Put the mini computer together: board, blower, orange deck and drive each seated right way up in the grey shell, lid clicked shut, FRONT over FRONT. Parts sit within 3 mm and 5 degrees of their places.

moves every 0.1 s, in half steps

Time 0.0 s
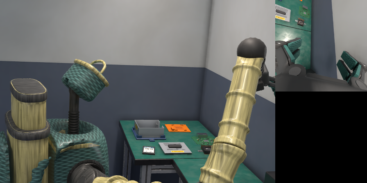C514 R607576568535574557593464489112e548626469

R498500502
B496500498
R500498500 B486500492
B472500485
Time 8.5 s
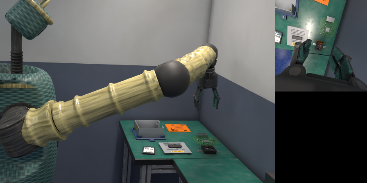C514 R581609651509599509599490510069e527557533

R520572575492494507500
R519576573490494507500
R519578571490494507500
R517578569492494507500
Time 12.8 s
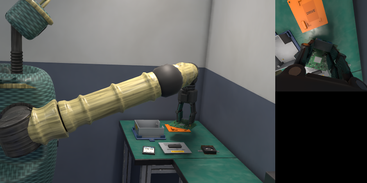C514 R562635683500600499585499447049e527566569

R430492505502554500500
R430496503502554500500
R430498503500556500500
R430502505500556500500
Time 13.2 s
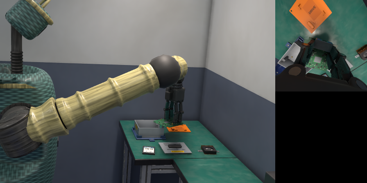C514 R547634683501600499556499417049e524558567

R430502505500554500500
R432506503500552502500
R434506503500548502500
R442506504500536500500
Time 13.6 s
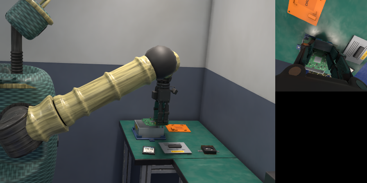C514 R533636684500600499522499403049e520551568

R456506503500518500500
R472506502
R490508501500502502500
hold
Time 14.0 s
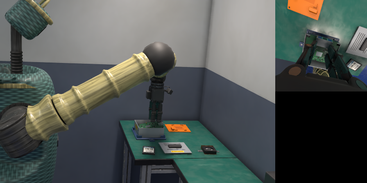C514 R527636684501600500517500401037e518548568

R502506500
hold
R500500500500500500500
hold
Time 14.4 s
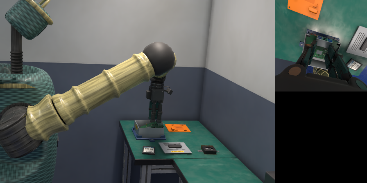C514 R527636684501600500516500401037e518548568

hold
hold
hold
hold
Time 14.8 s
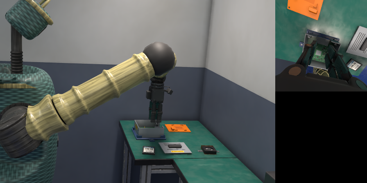C514 R527636684500600500517500401037e518548568

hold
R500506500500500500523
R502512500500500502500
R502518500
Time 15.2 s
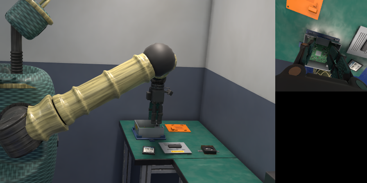C514 R528638684500600500516500401059e519549568

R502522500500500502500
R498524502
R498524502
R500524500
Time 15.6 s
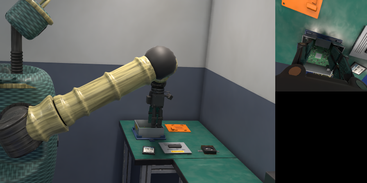C514 R528643685499600500517500401060e520551569

R500524498
R500524500
R500522500
R500516500
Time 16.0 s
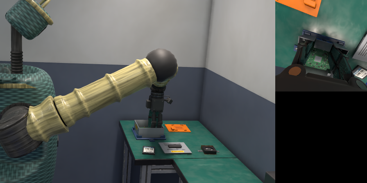C514 R528648684499600500517500401060e521553570

R500508500
R500504500
hold
hold
hold
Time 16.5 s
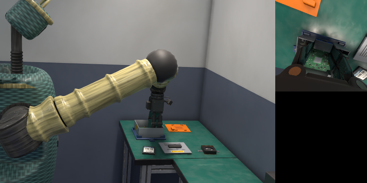C514 R528649684499600500517500401060e521554570

R500498500500500500477
hold
R500500500
hold
R500498500
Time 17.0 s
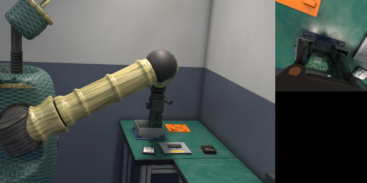C514 R528649684499600500517500401049e521554570

R500496500
R500494500
R500494500500498500500
hold
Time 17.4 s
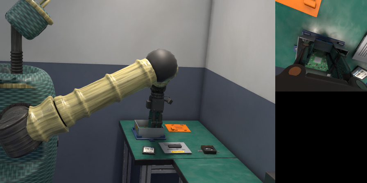C514 R528648684499600500517500402049e521554570

R500500500
R500502500
R500504500
R500504500
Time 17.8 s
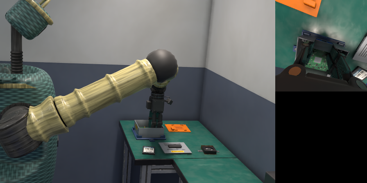C514 R528649684499600500517500402049e521554570

hold
R498502500
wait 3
R500502500500500500512
hold
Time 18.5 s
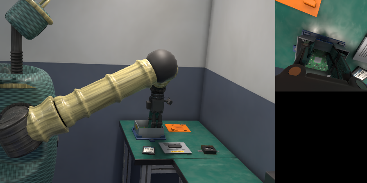C514 R528649684499600500518500402051e521554570

R500500500
hold
R500494500
R500486500
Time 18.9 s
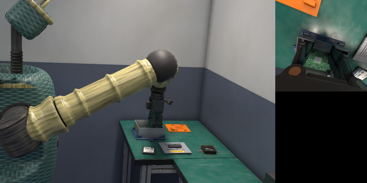C514 R528649684499600500518500402061e521554570

R500468500
R500444500
R515438489504494498500
R540450469510482493500
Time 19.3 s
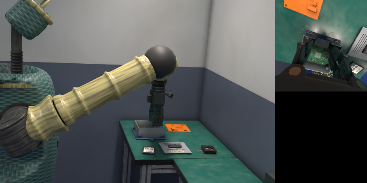C514 R529639684500600501519501402061e520550567

R559470454517472491500
R561486453521464488500
R555496458521460484500
R551500460519458483500
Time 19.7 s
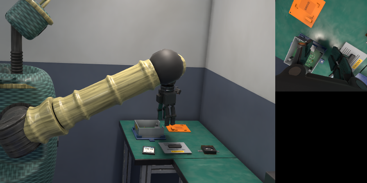C514 R542635674507599516544511411061e524552548

R555502458517456483500
R557504456515456483500
R557506456513456483500
R557508456509456483500
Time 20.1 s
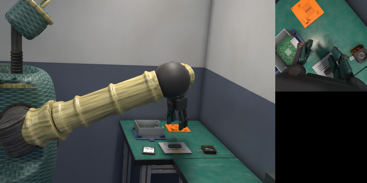C514 R554636665511595530572513432061e528559531

R559508454507456485500
R559512454505454488500
R559512452501454488500
R559512454499452488500
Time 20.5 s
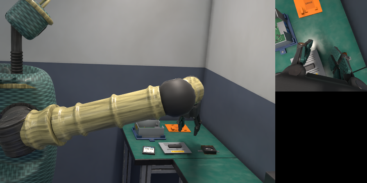C514 R567638655509592537592507461061e530570518

R557514454497452490500
R557516454496454494500
R555518454494456496500
R553518456494460498500
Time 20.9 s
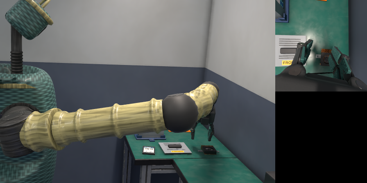C514 R579641645501593537600501495061e532579512

R545516463496470498500
R532514474498486500500
R519508485
hold
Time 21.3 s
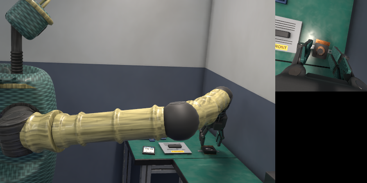C514 R587644638496594535600501508061e533584512

R500500500500500498500
hold
hold
hold
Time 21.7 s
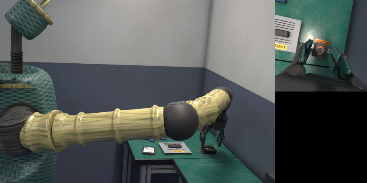C514 R587644638497594535600500508061e533584511

R500504502500500500515
R500510502
R500518502
R500524500
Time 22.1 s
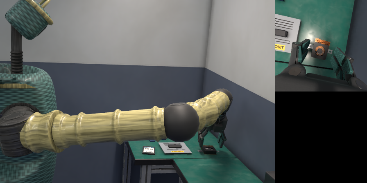C514 R587647639497594535600501508076e533585512

R498524500
R500522500
R500518500
R500512500
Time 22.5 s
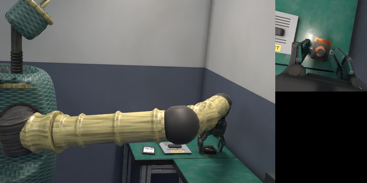C514 R587651639497594535600501508076e534587512

hold
hold
hold
R500500500498500500466
hold
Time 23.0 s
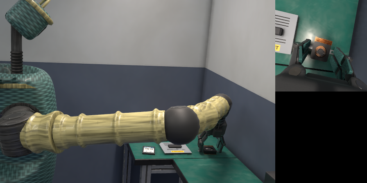C514 R587652638497594534600501508064e534587512

hold
hold
hold
hold
R498494502
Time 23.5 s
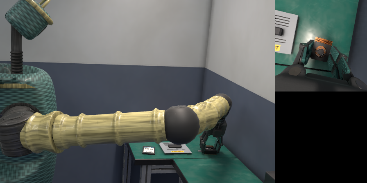C514 R587652638496594534600501508053e534587512

R498480502
R489460509500504500500
R469438520498514500500
R448432532494526500500
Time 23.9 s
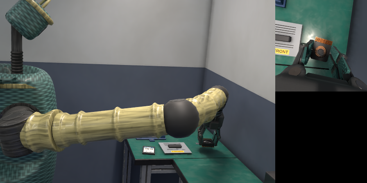C514 R583642641499594534600501501053e533582513

R435446541492536501500
R431464543492542503500
R431474545492546503500
R429478545494548500500e485440543
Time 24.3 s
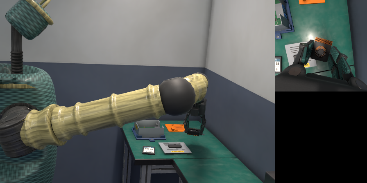C514 R568634651508596527595501469053e530567519

R427482546494546498500e485446547
R427486546496546498500e482442551
R427488546498546498500
R425490548498548498500
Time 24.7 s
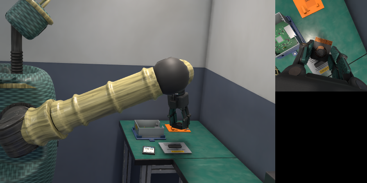C514 R552632660517596520579499438053e526555530

R425492548500548498500
R427498546502546496500
R427498546502546494500
R425500546502546494500
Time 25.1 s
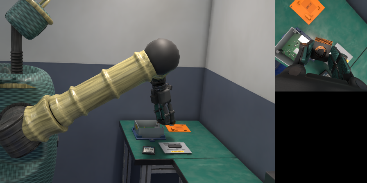C514 R536631670526596513552497415053e519542545

R425504548504546494500
R431506543506544494500
R435508539506538494500
R442514534504528494500
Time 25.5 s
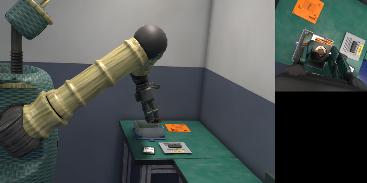C514 R521633679534594507524498403053e510533562

R454520529502518496500
R471526520502508498500
R487532509502502500500
R496530500
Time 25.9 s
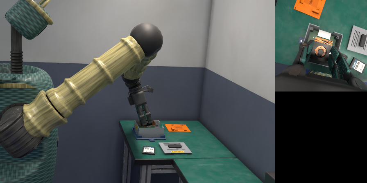C514 R516640682536593505518499402053e507533571

R500520500
R498510500
hold
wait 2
R500500500
